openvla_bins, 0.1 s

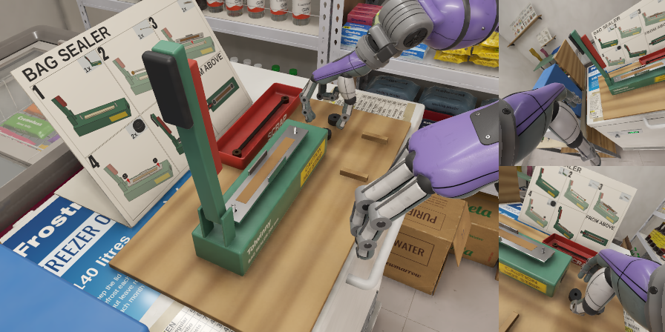R 148 -93 852, -6 87 48, -87 -29 40, 46, tips 15 16 124, 23 77 125, 6 77 125, -10 40 66. L 155 51 360, 6 75 66, 99 4 -14, 96, tips 15 12 123, 21 -106 124, 4 -106 125, -13 -107 122. Camera 556, -6 -75 -66

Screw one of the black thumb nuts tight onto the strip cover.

128 130 130 128 128 128 118 128 131 128 128 127 128 128 126 128 128 128 128 128 128 128 128 128 128 255 128 128 128 128 128 128 128 128 128 128 128 128
